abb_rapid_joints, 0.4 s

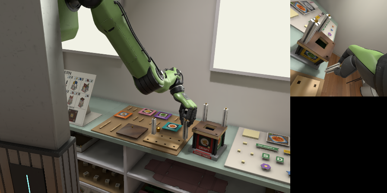R joints -1 32 82 -107 105, 296 -476 156, -21 7 -98, -44 -90 3, 5, tips 15 33 124, 15 63 125, 7 44 67, -10 41 60. Torso joints 893. Base. Camera -788 -571 685, 91 24 -35, 26 -97 1
MoveAbsJ [-1.2,32.4,82.3,-106.7,105.1], vmax, fine, tool0;
g_MoveTo 5.1;
Set_thumb [15.1,33.3,123.9];
Set_index [15.3,62.6,124.8];
Set_middle [6.8,44.1,67.0];
Set_ring [-9.9,41.1,60.0];
Set_torso [893.5];
Set_base [0.0,0.0,0.0];

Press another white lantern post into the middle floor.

MoveAbsJ [-1.2,32.4,82.4,-106.8,105.0], vmax, fine, tool0;
g_MoveTo 0.0;
Set_thumb [16.0,37.5,123.1];
Set_index [16.2,58.9,124.5];
Set_middle [6.7,44.0,66.9];
Set_ring [-9.8,41.1,59.9];
Set_base [0.0,0.0,-7.9];
